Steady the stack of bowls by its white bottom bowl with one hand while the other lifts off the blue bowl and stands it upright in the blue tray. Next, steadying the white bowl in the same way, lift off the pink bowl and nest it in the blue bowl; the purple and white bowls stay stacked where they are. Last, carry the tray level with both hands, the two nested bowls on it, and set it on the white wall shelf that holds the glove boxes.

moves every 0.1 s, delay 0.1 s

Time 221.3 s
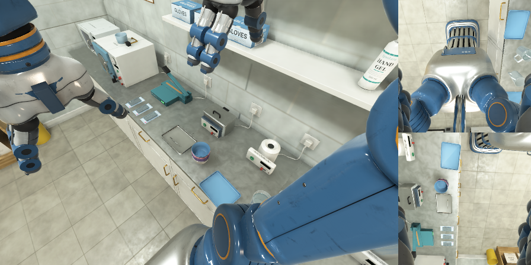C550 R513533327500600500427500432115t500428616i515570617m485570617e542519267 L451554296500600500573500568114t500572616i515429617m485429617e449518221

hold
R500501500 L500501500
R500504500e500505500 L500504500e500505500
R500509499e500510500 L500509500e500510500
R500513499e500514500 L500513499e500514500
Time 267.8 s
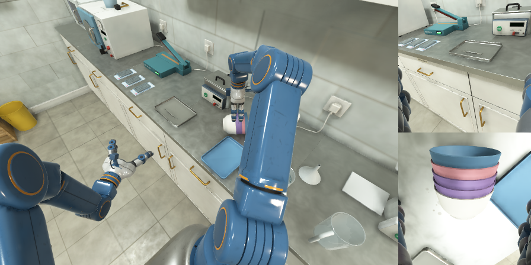C550 R543639407511599499491500400115t500428615i515570617m485570617e543556337 L435640346521512597597510478114t500572616i515429617m485429617e429559275

hold
hold
R501508500
R502518500
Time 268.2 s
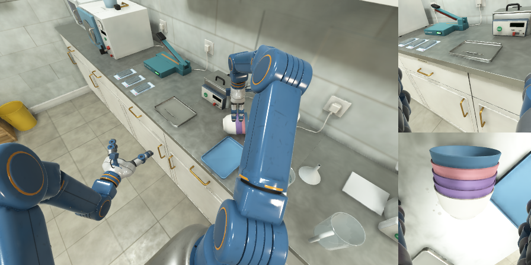C550 R543640407511599499491500400115t500428615i515570617m485570617e543556337 L435640346521512597597510478114t500572616i515429617m485429617e429559275

R504526499
R504530500
R504532499
R504531499
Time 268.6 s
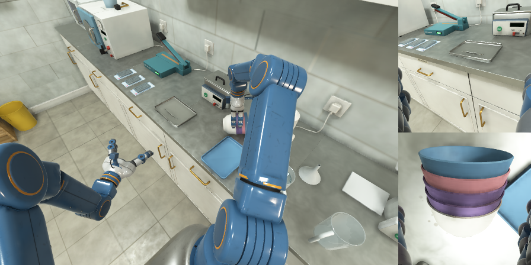C550 R544652407511599499491500400115t500428615i515570617m485570617e544561339 L435640346521512597597510478114t500572616i515429617m485429617e429559275

R504528499
R503523500
R502516500
R501510499
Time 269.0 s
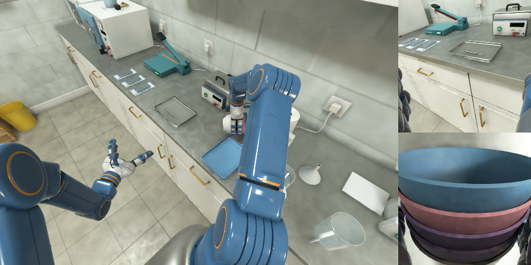C550 R546664407511599499491500400115t500428615i515570617m485570617e545567342 L435640346521512597597510478114t500572616i515429617m485429617e429558275

R501505499
hold
hold
R500500500
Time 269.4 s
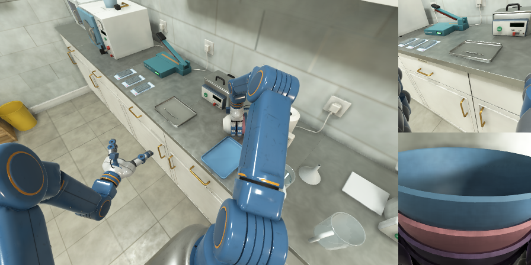C550 R546666407511599499491500400115t500428615i515570617m485570617e545569343 L435640346521512597597510478114t500572616i515429617m485429617e429559275

Rt500501501i500497500m500497500
Ri500492500m500491500
Ri500488500m500488500
Rt500502501i500495500m500495500
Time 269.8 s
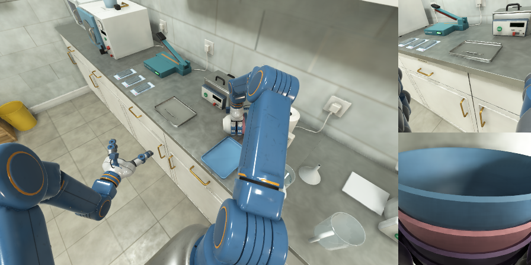C550 R546666407511599499491500400115t500427615i515565618m485565618e545569343 L435640346521512597597510478114t500572616i515429617m485429617e429559275

Rt500507503i500501501m500502501
Rt500508504
Rt500509503i500496502m500497502
Ri500493502
